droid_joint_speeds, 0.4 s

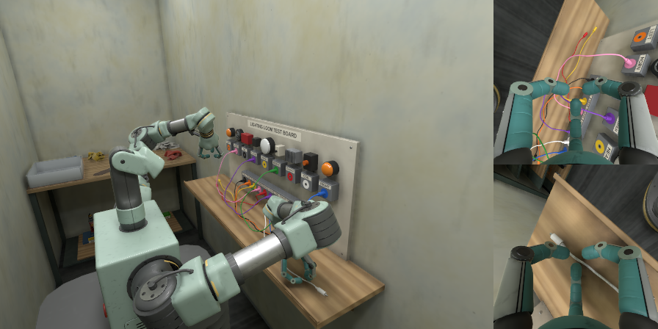R joints 108 13 -113 101 -132 131 118, 474 -154 19, 6 -58 -81, -9 80 -59, 22, tips 0 -19 133, 16 9 133, -16 10 132. L joints 156 57 -127 104 -142 136 39, 438 480 283, 30 51 -81, 41 70 59, 23, tips 0 19 133, 16 -10 132, -17 -10 133. Torso joints 216. Base. Camera -13 -690 640, 45 84 -31, 87 -49 -4

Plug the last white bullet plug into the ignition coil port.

[0.00, -0.02, -0.01, -0.07, 0.00, -0.02, -0.05, 0.85, 0.000, 0.000, 0.000, 0.000, 0.000, 0.000, 0.000, 0.000, 0.000, 0.00, -0.01, -0.01, -0.01, 0.00, 0.01, 0.00, 0.84, 0.000, 0.000, 0.000, 0.000, 0.000, 0.000, 0.000, 0.000, 0.000, 0.000, 0.000, 0.000, 0.000]
